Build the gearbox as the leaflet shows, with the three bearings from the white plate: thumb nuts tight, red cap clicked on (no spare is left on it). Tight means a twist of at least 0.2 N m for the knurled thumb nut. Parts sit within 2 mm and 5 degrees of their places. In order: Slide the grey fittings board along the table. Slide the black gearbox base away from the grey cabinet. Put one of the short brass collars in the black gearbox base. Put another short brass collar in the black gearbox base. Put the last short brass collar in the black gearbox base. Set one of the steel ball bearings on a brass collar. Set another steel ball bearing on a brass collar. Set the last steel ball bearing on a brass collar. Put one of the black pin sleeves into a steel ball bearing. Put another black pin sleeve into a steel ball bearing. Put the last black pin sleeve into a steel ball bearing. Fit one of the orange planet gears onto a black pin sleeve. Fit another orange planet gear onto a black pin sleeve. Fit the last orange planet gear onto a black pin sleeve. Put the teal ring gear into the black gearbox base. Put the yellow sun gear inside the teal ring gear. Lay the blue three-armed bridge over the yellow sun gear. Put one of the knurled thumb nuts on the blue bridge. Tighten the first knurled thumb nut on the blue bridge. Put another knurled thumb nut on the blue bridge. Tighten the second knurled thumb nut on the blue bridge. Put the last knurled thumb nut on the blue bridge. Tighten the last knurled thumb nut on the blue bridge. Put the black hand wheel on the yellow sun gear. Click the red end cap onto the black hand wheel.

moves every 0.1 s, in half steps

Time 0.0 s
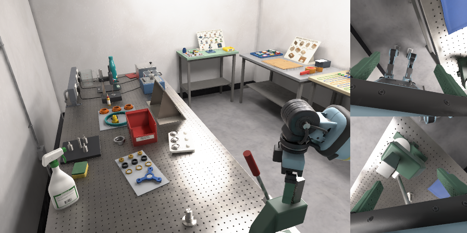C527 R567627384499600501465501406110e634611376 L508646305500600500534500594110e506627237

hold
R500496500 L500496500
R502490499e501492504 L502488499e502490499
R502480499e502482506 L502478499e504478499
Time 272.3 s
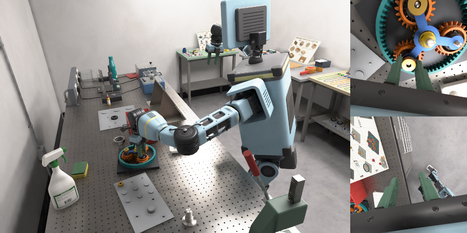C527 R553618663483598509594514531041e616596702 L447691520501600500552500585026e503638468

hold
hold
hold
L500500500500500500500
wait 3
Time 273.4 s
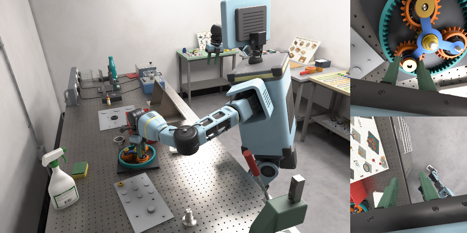C527 R553618663483598509594514531041e616596702 L446691520501600500530500595033e503639468

L500500500500394500500
L500500500500392500500
L500500500500392500500
L500500500500392500500
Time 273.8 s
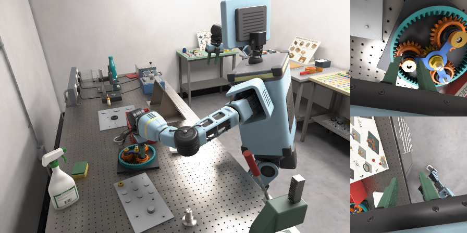C527 R553618663483598509594514531041e616596702 L446691520501600500451500587033e503640468

L500500500500392500500
L500500500499392498500
L500500500500392500500
L500500500500392500500
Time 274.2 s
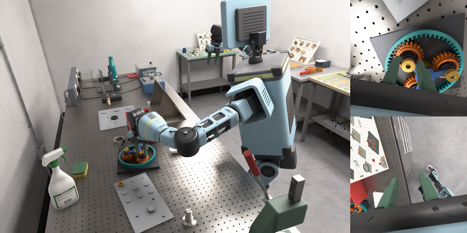C527 R553618663483598509594514531041e616596702 L446691520501600500403501523033e503641468

L500500500500392500500
L500500500500392500500
L500500500500392500500
L501500502499392498500
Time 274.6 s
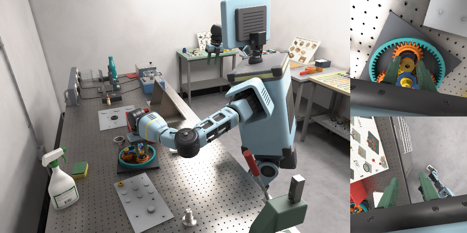C527 R553618663483598509594514531041e616596702 L446691520501600500417501444033e503642468

L501500502499392498500
L500500500500392500500e500498500
L499500498498392501500
L499500498498392501500
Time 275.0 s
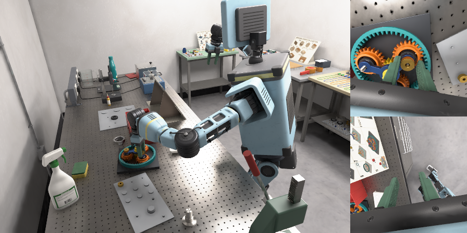C527 R553618663483598509594514531041e616596702 L446691520501600500484500401033e503643469

L500502500499392498500
L500498500500392500500
L500500500500392500500
L500500500500392500500
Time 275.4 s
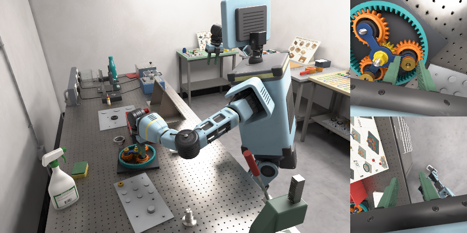C527 R553618663483598509594514531041e616596702 L446691520501600500561500421033e503644469

L500500500499392498500
L500500500499392498500
L500502500499392498500
L500500500500392500500
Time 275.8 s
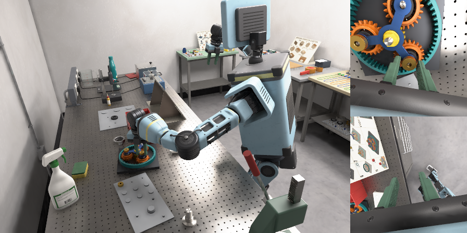C527 R553618663483598509594514531041e616596702 L446691520501600501600499491033e504646470

L500500500498392501500
L500500500497400499482
L500500500499442498500
L500500500500496500500
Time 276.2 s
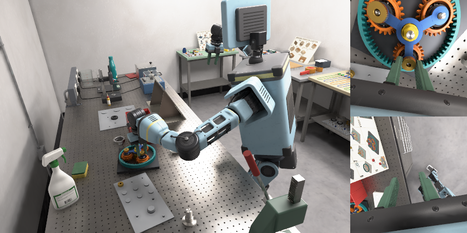C527 R553618663483598509594514531041e616596702 L446691520501600500589499545026e504648471

L497500499501550502500
L497500499501590502500
L498500501501606502500
L498500501501608502500
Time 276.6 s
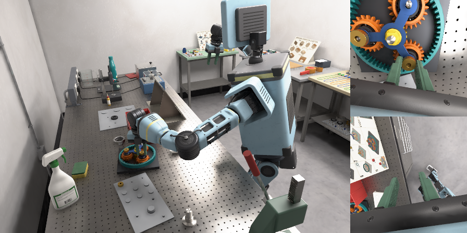C527 R553618663483598509594514531041e616596702 L446691520501600500598499481026e504646470

L500500500503608501500
L500500500503608501500
L500500500501610502500
L502500499501608502500
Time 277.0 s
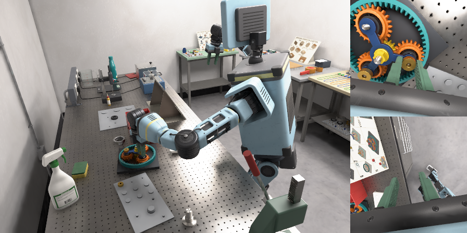C527 R553618663483598509594514531041e616596702 L446691520501600500553500415026e503645470

L502500499500608500500
L502500499500608500500
L501500497502608499500
L503500497502608499500
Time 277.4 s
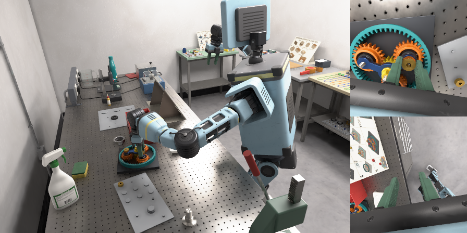C527 R553618663483598509594514531041e616596702 L446691520501600500474500403026e503643470

L503500497500608500500
L502500495500608500500
L502500495500608500500
L502500495500608500500
